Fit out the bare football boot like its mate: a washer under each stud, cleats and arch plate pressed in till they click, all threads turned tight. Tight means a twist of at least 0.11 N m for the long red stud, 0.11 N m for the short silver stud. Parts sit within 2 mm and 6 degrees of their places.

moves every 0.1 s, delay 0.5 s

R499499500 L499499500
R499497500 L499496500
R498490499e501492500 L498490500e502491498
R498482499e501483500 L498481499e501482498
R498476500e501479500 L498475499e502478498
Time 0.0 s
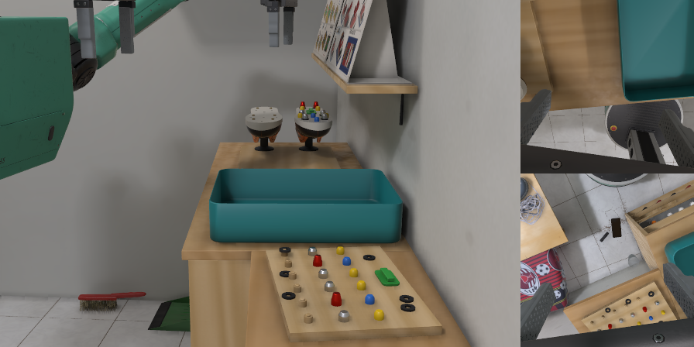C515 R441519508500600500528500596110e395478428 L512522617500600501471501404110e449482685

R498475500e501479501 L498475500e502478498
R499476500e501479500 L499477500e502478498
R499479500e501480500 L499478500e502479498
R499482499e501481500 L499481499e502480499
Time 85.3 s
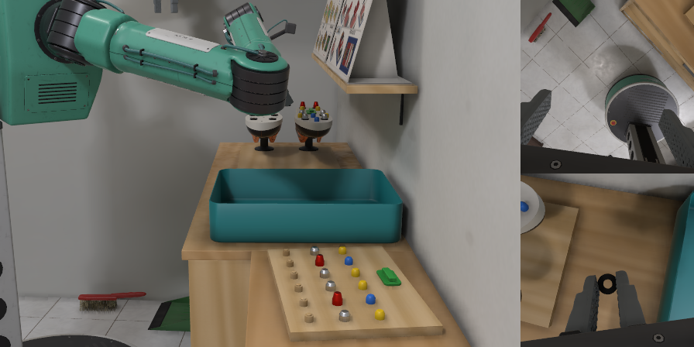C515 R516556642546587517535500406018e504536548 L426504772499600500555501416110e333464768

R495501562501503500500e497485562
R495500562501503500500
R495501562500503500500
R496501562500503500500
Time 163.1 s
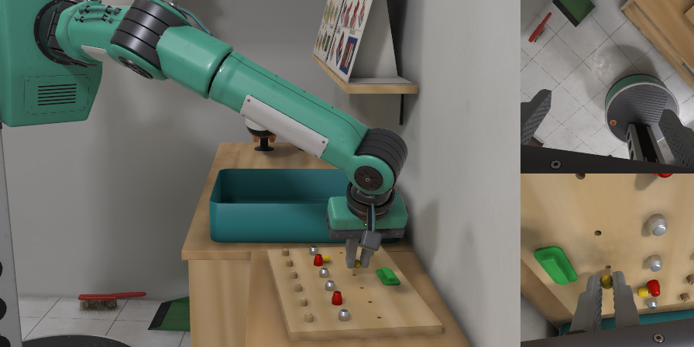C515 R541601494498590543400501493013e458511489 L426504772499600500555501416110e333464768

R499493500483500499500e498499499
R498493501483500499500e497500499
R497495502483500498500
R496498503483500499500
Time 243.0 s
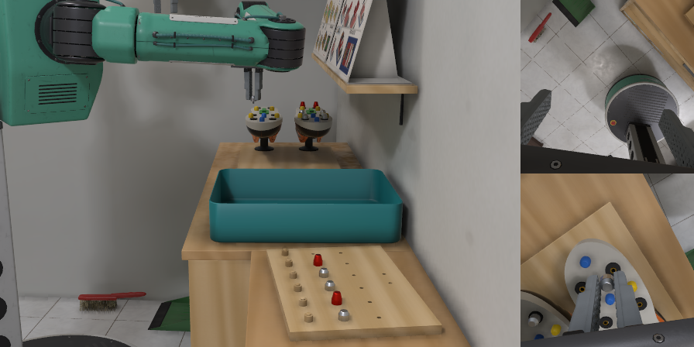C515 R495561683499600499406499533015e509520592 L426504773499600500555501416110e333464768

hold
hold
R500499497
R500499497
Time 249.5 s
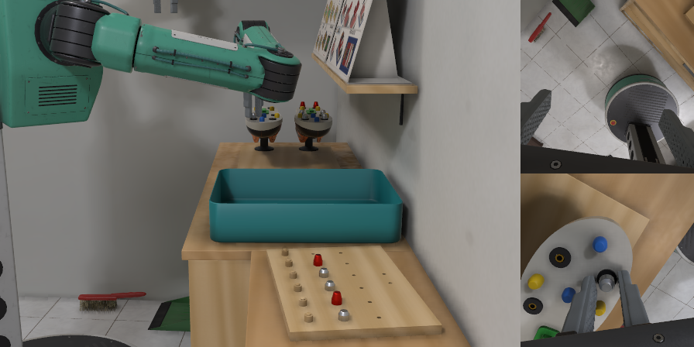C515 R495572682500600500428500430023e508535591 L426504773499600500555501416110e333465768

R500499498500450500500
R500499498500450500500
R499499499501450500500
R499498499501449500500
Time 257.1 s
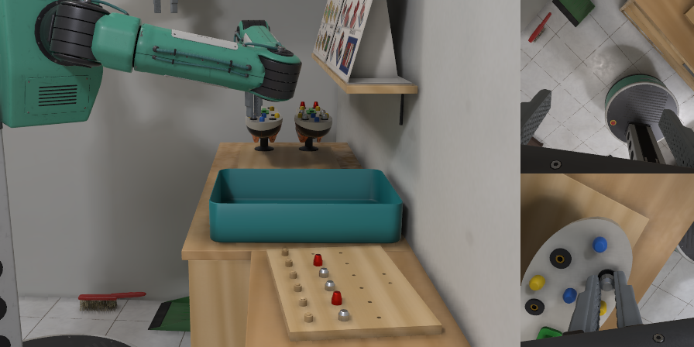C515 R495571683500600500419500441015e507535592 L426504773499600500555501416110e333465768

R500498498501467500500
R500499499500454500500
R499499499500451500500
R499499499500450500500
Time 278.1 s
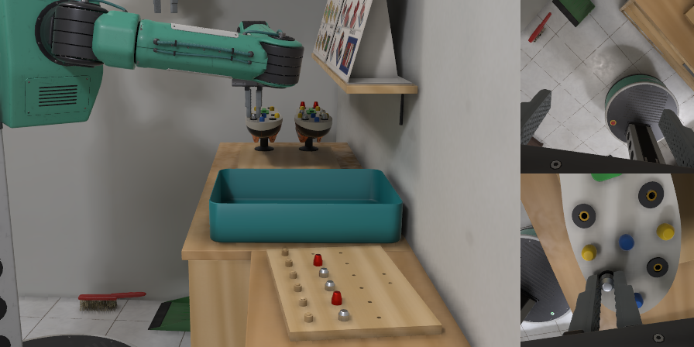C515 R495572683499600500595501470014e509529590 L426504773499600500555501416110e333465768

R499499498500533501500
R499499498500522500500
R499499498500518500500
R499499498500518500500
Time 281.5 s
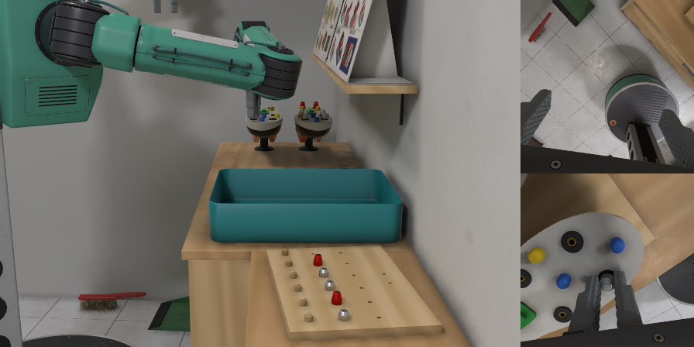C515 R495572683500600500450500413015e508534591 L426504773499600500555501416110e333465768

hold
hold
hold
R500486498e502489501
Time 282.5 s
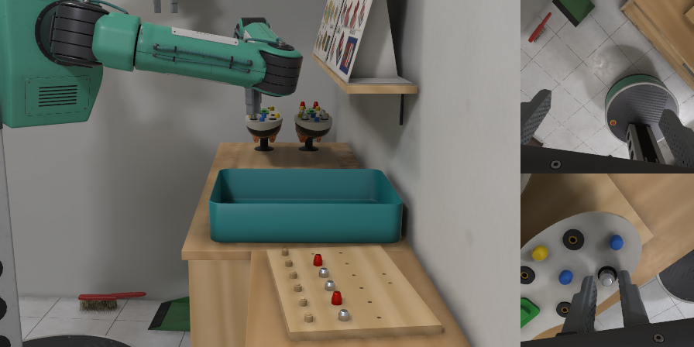C515 R495566682500600500450500414023e509528591 L426504773499600500555501416110e333465768

R501506436500492501500e490502435
R500507436500492500500
R500507436499492500500
R500507436499492500500
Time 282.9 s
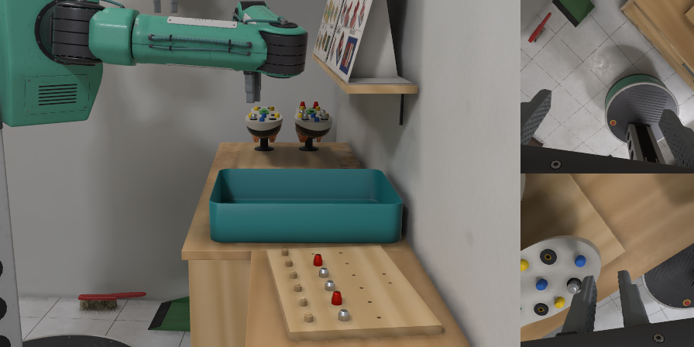C515 R496560661501600501458501409023e510521570 L426504772499600500555501416110e333465768

R501507437500492500500
R501507437500491500500
R500507437499491500500
R500507437499492500500
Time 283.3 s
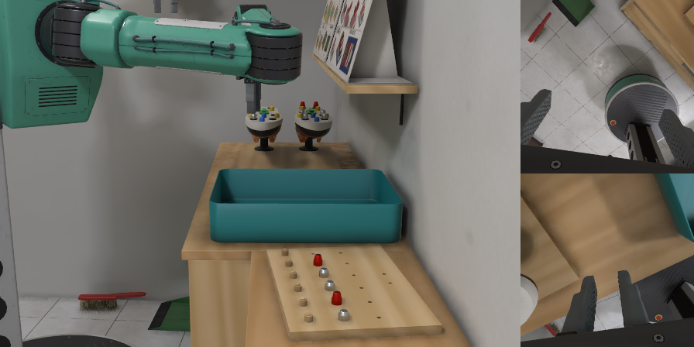C515 R496563636500600501468501405023e506521547 L426504772499600500555501416110e333465768

R500507437500492500500
R500507437500492500500
R500507437499492500500
R500506438499492500500
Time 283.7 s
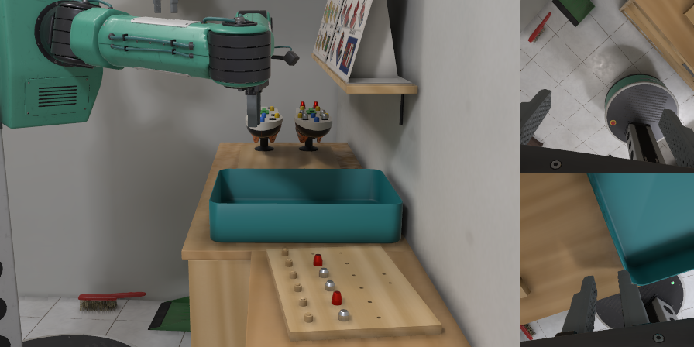C515 R497566605500600501483501402023e487519512 L426504772499600500555501416110e333465768

R501506438499492500500
R503507438500492500500e447483480
R504508438500491500500e453486486
R507509438499491499500e459487490
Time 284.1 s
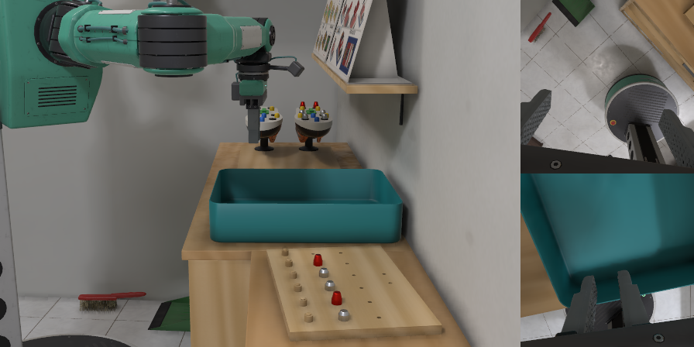C515 R497570577500600501495501400023e461511490 L426504772499600500555501416110e333465768

R510511439499492499500e468491494
R514511441500492500500e480497497
R518512442500491500500e488497498
R523514444499491500500
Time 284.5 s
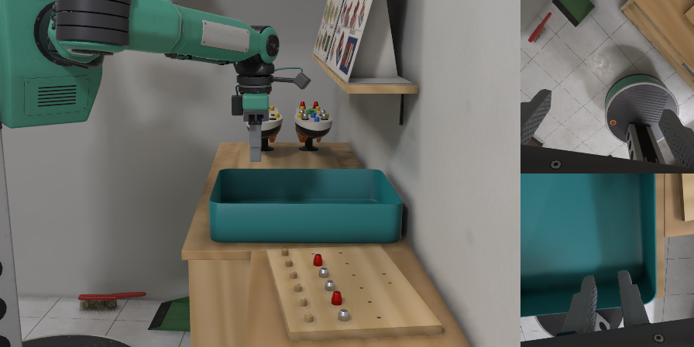C515 R499574549500600502508502400023e437503481 L426504772499600500555501416110e333464768

R528516447499492500500e511506501
R533518451499492499500e518510502
R535520455500492499500e525510504
R530523463500491500500e526510505
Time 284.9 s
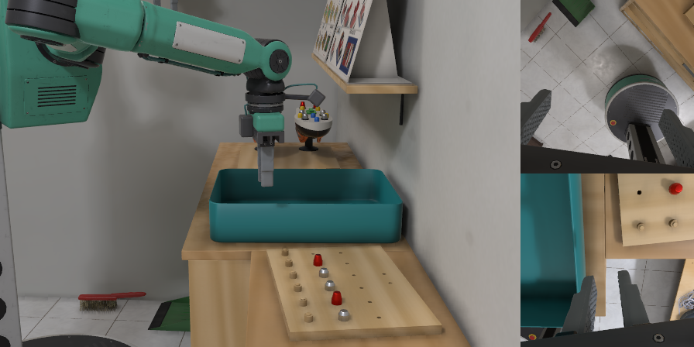C515 R506579523500600502520502402023e426500479 L426504772499600500555501416110e334465768

R524525472499492499500
R514523485499494499500
R504519496499496499500
R500511501
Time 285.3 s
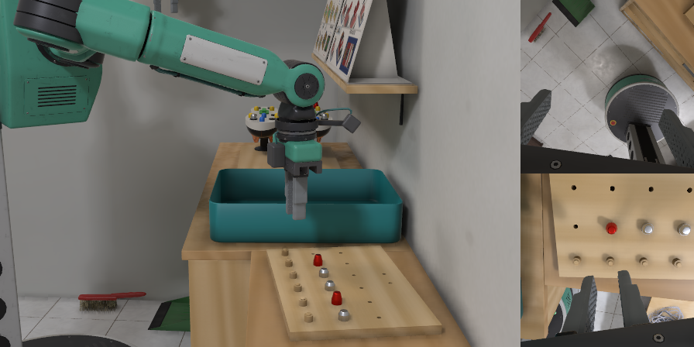C515 R520588500500600502532502405023e433503480 L426504772499600500555501416110e334465768

R499503501500499500500
R499499501
hold
hold
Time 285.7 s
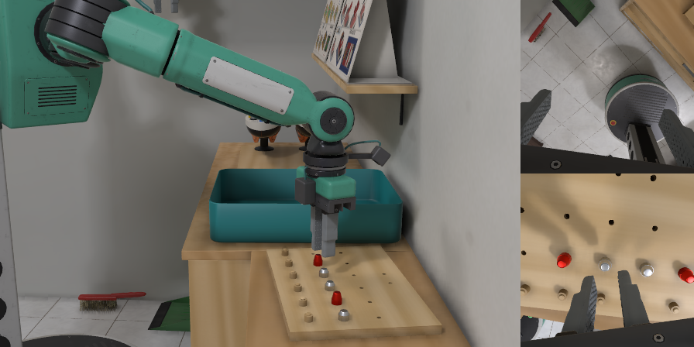C515 R527598492501600502541501409023e441506482 L426504772499600500555501416110e334465768

hold
R499498502
hold
hold
hold
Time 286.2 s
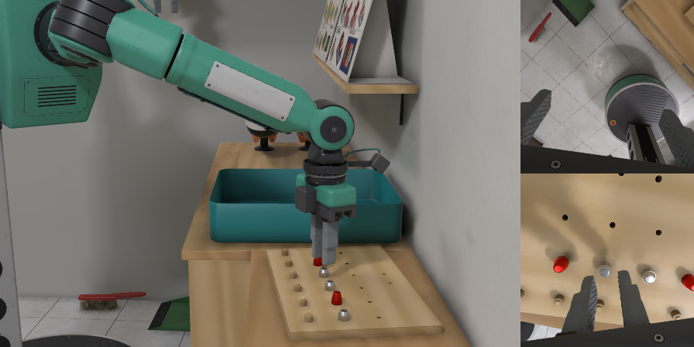C515 R527599492500600502542501409023e442506482 L426504772499600500555501416110e334465768

R499505501
R499511501
R499514501
R499514501
R499508500
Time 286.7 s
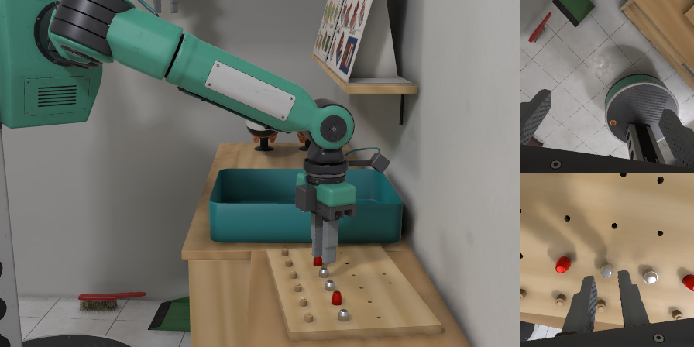C515 R527599493500600502542501409023e442506482 L426504772499600500555501416110e334465768

R499502500
hold
hold
R499498500500500499477
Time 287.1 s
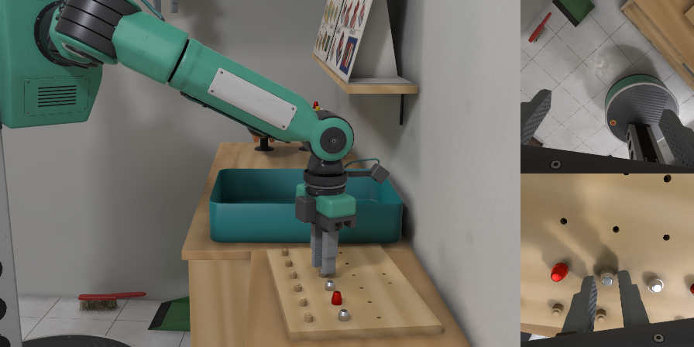C515 R527605493500600502542501409023e445507483 L426504772499600500555501416110e334465768

hold
hold
hold
hold
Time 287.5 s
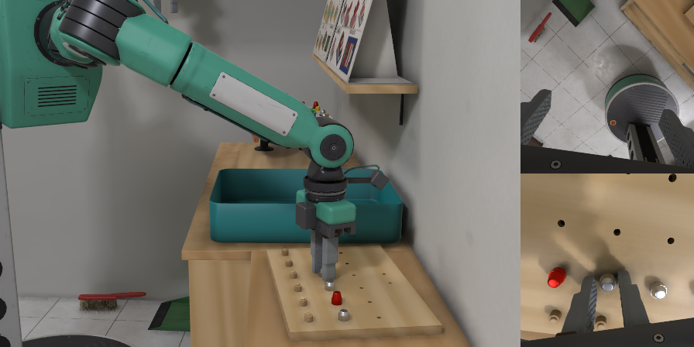C515 R527606493500600502542501409023e445507483 L426504772499600500555501416110e334465768

hold
R499497500
R499495500
R499493500
R498492500
R498491500
R499492501
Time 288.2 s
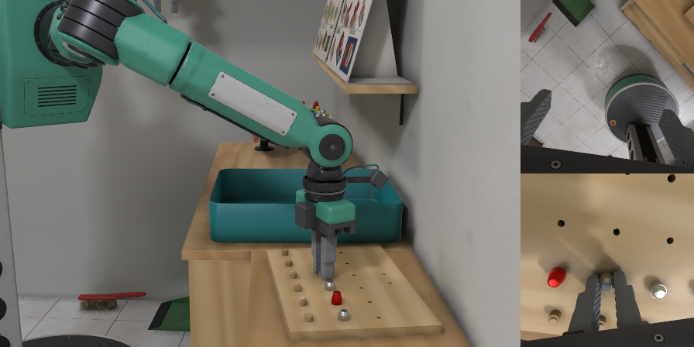C515 R527606493501600502542501409015e445507483 L426504772499600500555501416110e334465768

R500495501
R499497500
hold
hold
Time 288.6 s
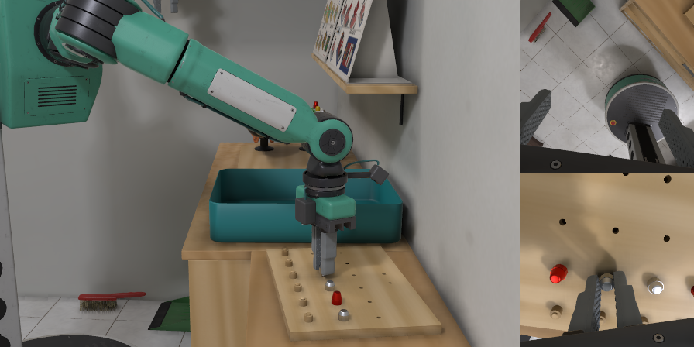C515 R527604493501600502542501409015e443506482 L426504772499600500555501416110e334465768

R499486501e495503498
R498472503500499500500
R490465513500490500500
R480466526500480501500
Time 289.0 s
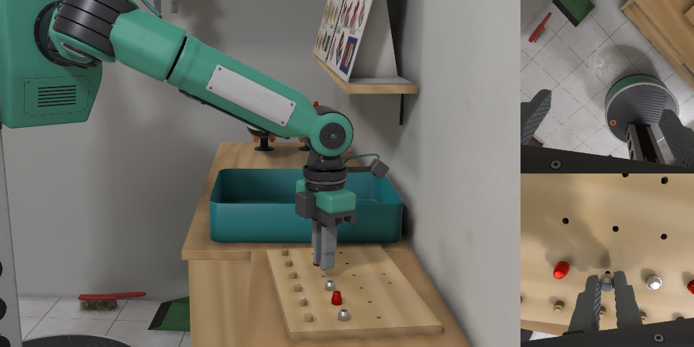C515 R527602493501600502542501409015e443506482 L426504772499600500555501416110e334465768

R472473538500473501500
R467481546501468500500e479494496
R467487551501467500500e485500497
R470490555501467501500e495500499
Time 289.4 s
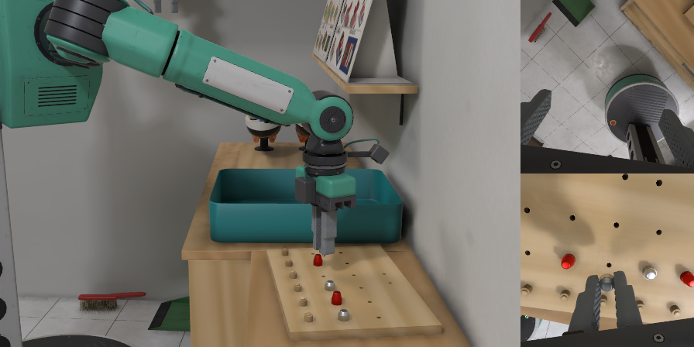C515 R526592496501600502548501412015e438505481 L426504772499600500555501416110e334465768

R477491558501466501500e507501501
R482491560501466501500e517504503
R488490561501466500500e527506506
R491490562500466500500e535510508
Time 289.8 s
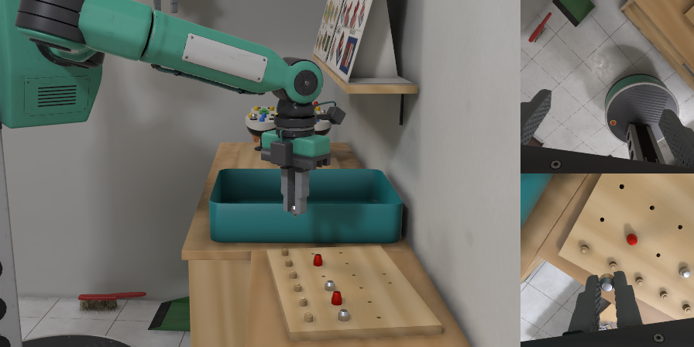C515 R512583515501600502582500442015e429502479 L426504772499600500555501416110e334465768

R495490562500467500500e543514512
R498490562501467501500
R500490562501467501500
R501490562501467500500
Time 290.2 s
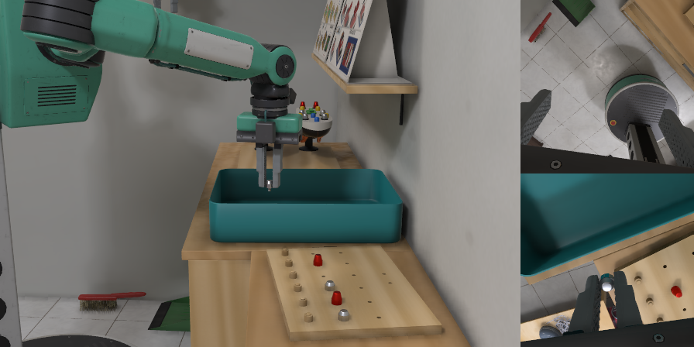C515 R504579541499600502600501491015e435503480 L426504772499600500555501416110e334465768

R502490561500467500500
R502490561500467500500
R502490561501467500500e553513544
R502490561501466499500
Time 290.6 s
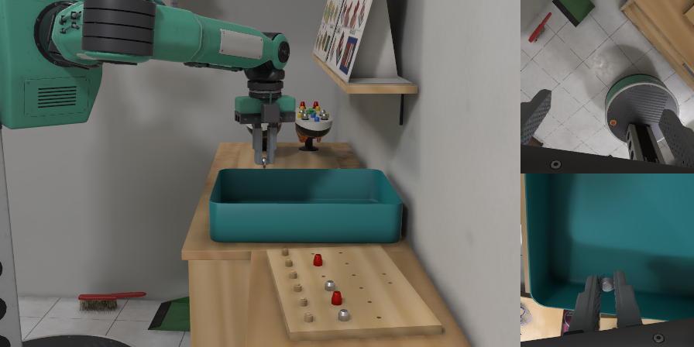C515 R503575568498600501591501542015e456510488 L426504772499600500555501416110e334465768

R502490561501466499500
R502491561500467500500
R503490561500467500500
R503490560501467500500
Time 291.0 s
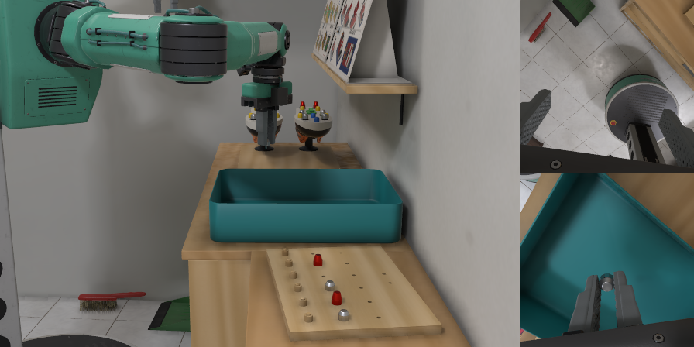C515 R504570595498600500558501581015e481518505 L426504772499600500555501416110e334465768

R502490560501467500500e526499561
R502490560501467499500
R502490561501467499500
R502490560501467499500
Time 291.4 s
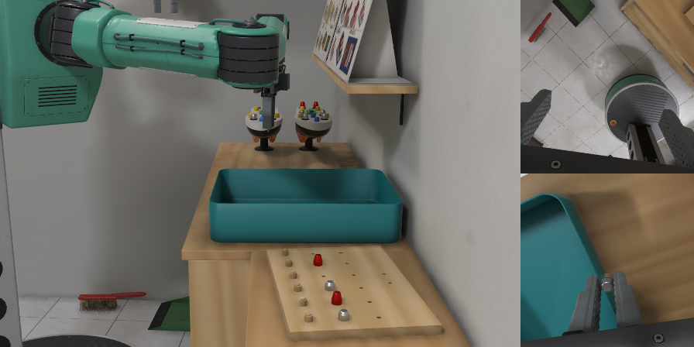C515 R505566623498600499510501600015e499522530 L426504772499600500555501416110e333465768

R503490560501466499500
R503492559501467500500
R502499552500467500500
R502507542501468499500
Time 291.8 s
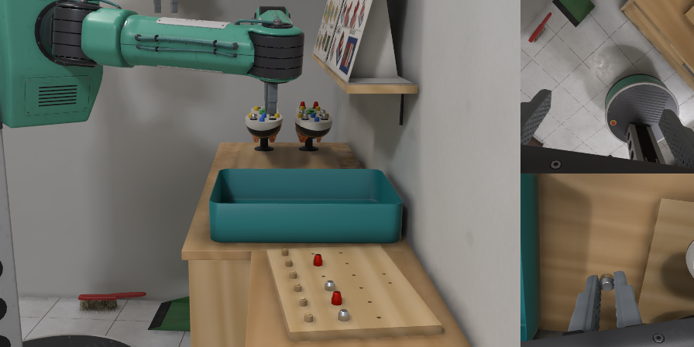C515 R506562650498600499459500591015e509521558 L426504772499600500555501416110e333465768

R502514524501475499500
R501518506501484500500
R500512498501492500500
hold
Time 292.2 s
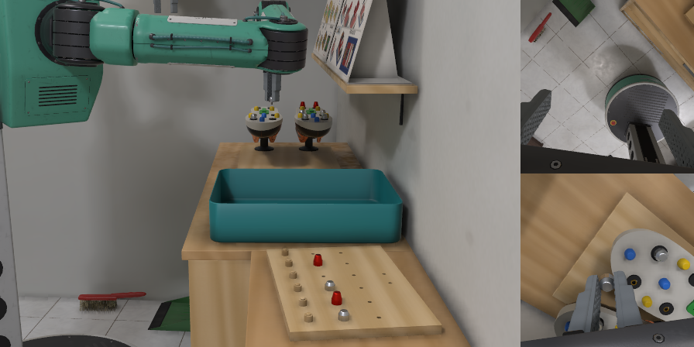C515 R507559676498600498419500559015e510519584 L426504773499600500555501416110e333465768

hold
hold
hold
hold
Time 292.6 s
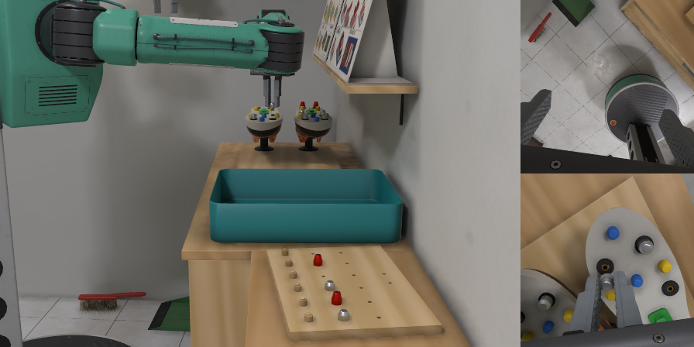C515 R508566683499600499406499535015e510522590 L426504772499600500555501416110e333465768

R500500497
R501500496
hold
hold
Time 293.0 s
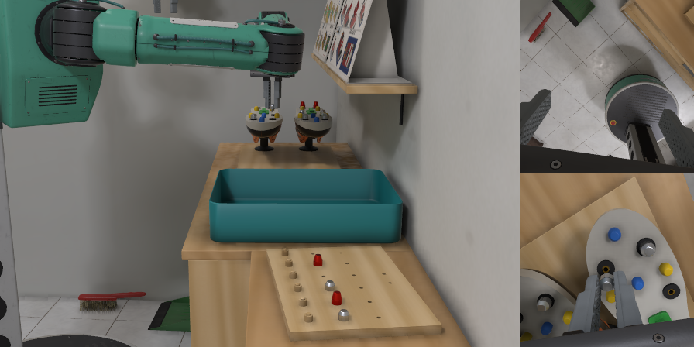C515 R508566683499600499406500535015e510522590 L426504773499600500555501416110e333465768

R499505499
R499510499
R499510499
R499507499
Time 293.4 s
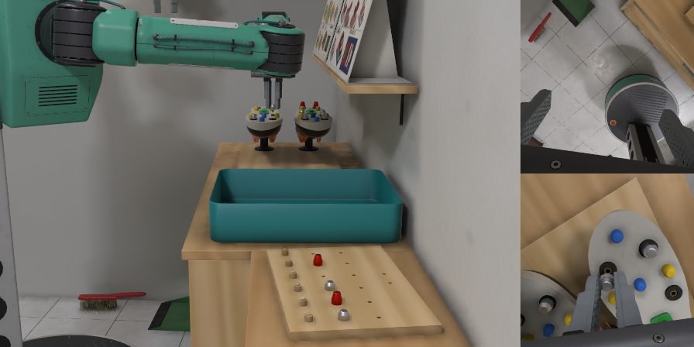C515 R508566682499600499406500535015e510522589 L426504772499600500555501416110e333465768

R499506499
R500504499
R500504499
hold
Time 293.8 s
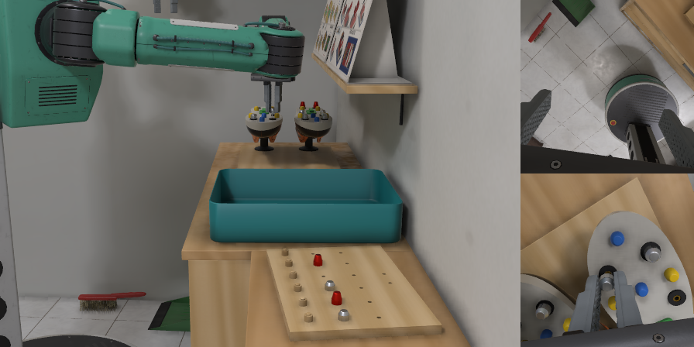C515 R508569682499600499406500535015e510524589 L426504773499600500555501416110e333465768

hold
R500502499
R500500500
hold
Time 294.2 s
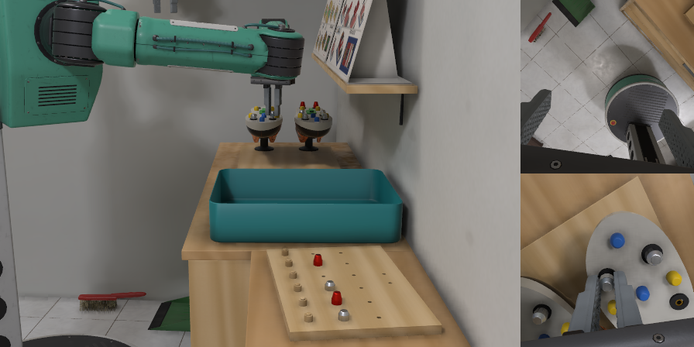C515 R508570682499600499406500535015e510524589 L425504772499600500555501416110e333465768

hold
R499501498
R499502498
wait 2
R500500498500521500500
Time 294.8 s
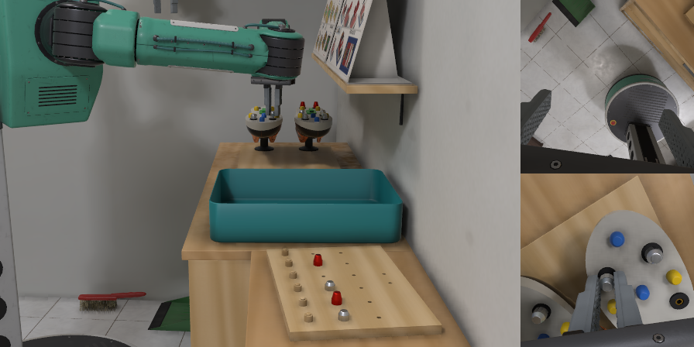C515 R508571683499600499406499535015e509524590 L426504773499600500555501416110e333465768

R500500498500543500500
R499500498500550500500
R499500499500551500500
R499500499500551500500
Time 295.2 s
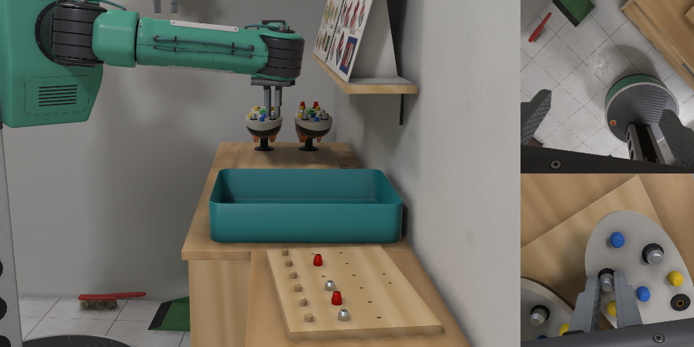C515 R508571683500600500406500535015e509524590 L426504773499600500555501416110e333465768

R499500499500551500500
R499500499500551500500
R499500499500551500500
R499500499500551500500
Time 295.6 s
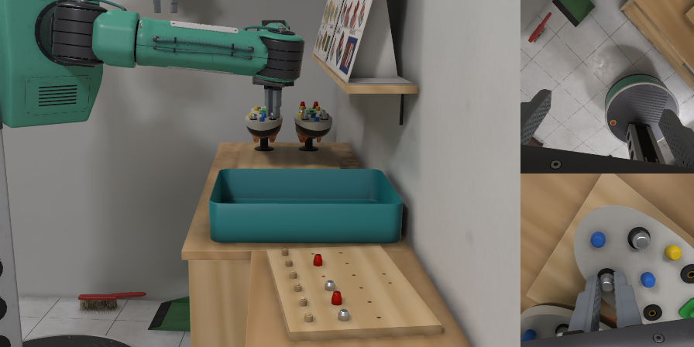C515 R508571683499600500443500582015e509526590 L426504773499600500555501416110e333465768

R499500499500551500500
R499500499500550500500
R499500499500550500500
R499500499500551500500
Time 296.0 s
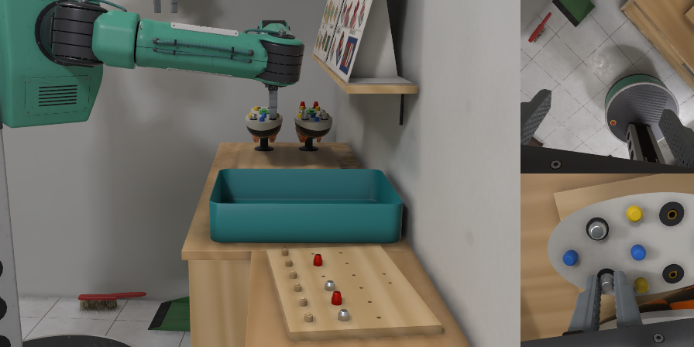C515 R508571683499600500518500598015e509528590 L426504772499600500555501416110e333465768

R499500500500551500500
R500500500500551500500e499504502
R500501500501551500500
R500501500501550500500
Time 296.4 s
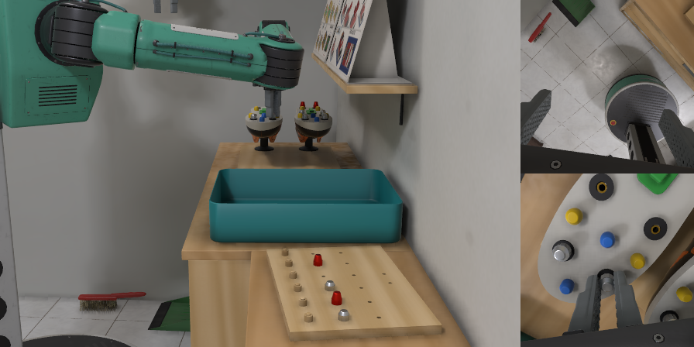C515 R508571683499600500576501565015e509529590 L426504772499600500555501416110e333465768

R500501500500550500500
R500501500500551500500
R500501500501548500500
R500501500500529500500
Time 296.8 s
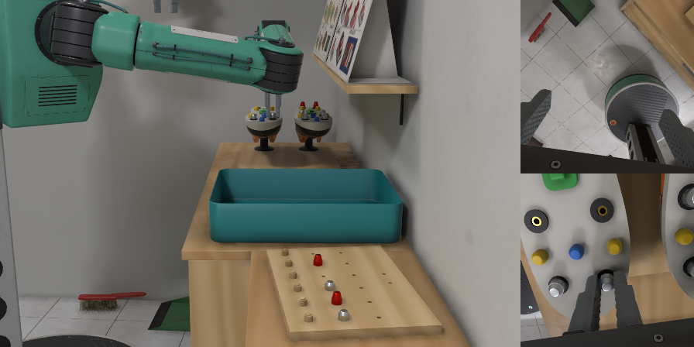C515 R508571683499600500599501483015e508531590 L426504772499600500555501416110e333465768

R500501499500509500500
hold
hold
R500499499500500500500
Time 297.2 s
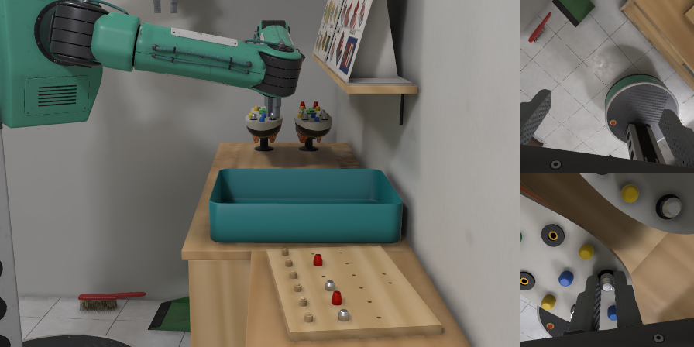C515 R508571683499600500559501419015e508534590 L426504772499600500555501416110e333465768

hold
hold
hold
R500499499500500500510
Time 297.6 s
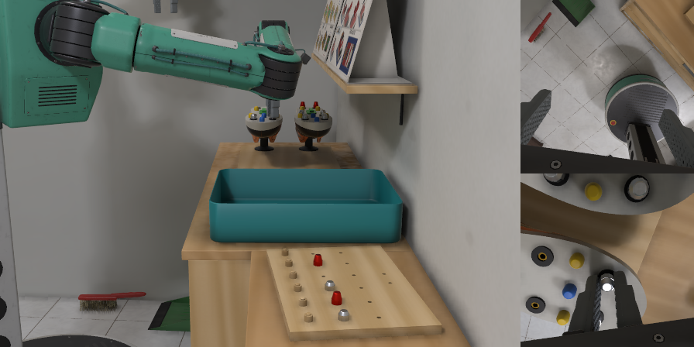C515 R508571683499600500544500410015e508534590 L426504773499600500555501416110e333465768

R500499499500500500508
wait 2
R499499499501498500500
R499500499501482500500
R500500499501461500500
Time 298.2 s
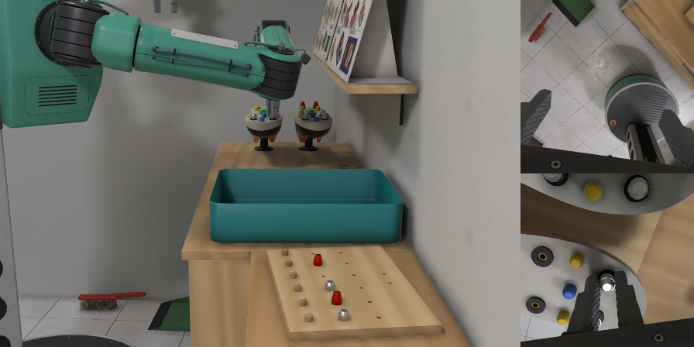C515 R508571683499600500544500410023e508534591 L426504773499600500555501416110e333465768

R501500499500450499500
R500499499500448499500
R499499499500448500500
R499499498500448501500
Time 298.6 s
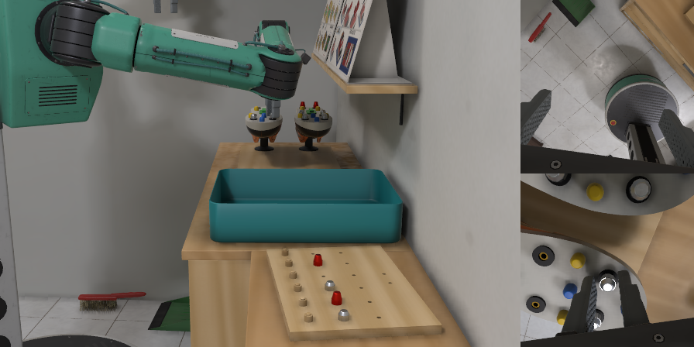C515 R508571683499600500549501413023e508534590 L426504773499600500555501416110e333465768

R500499498501448501500
R500499499501448500500
R499499499500448500500
R499499499500448500500
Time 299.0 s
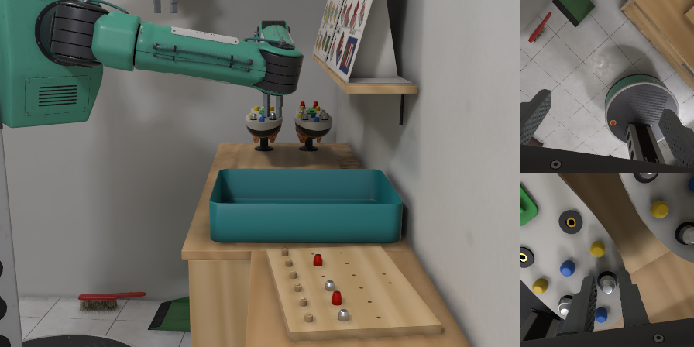C515 R508572683499600500598501479023e508531590 L426504773499600500555501416110e333465768

R500499499500448500500
R500499498500447500500
R499499499501448500500
R499499499501448500500
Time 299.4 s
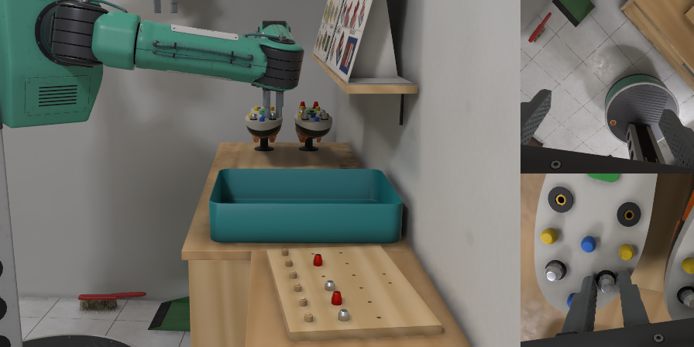C515 R508572683499600500583501556023e509529590 L426504772499600500555501416110e333465768

R500499498500448500500
R500499499500448500500
R500499499500448500500
R499498499500449500500
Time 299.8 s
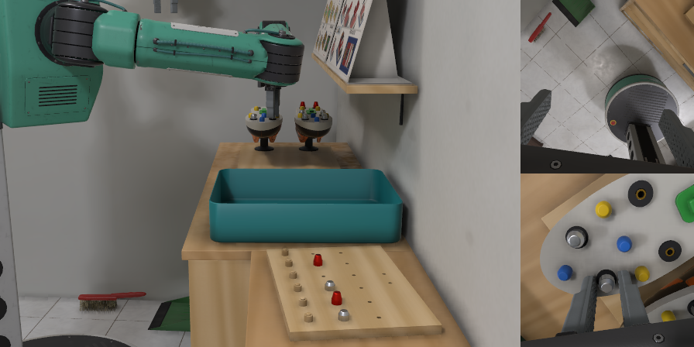C515 R508572683499600500518500598023e509527590 L426504773499600500555501416110e333465768

R499499499500465500500
hold
R500499498500498500500
R500499498
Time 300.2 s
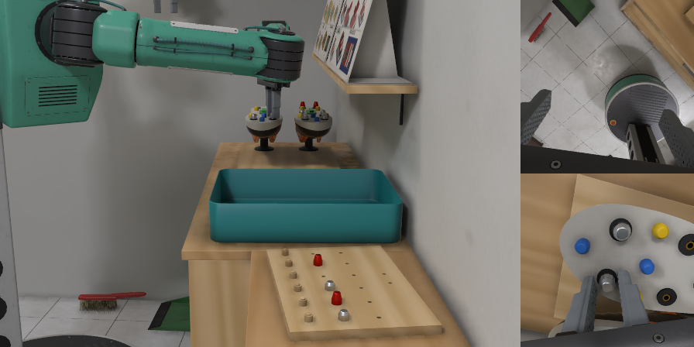C515 R508572683499600500450500587023e509525589 L426504773499600500555501416110e333465768

R500499499500500500477
hold
hold
hold
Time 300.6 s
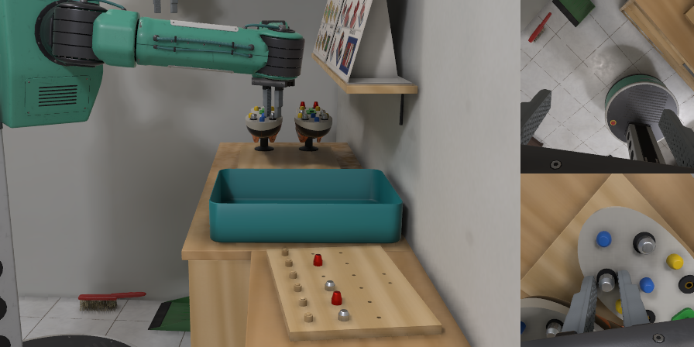C515 R508571683499600500419500559023e510524590 L426504773499600500555501416110e333465768

R499499498500502500500
R499499498500518500500
R499499498500539500500
R499499499500550500500
R499499499500552500500
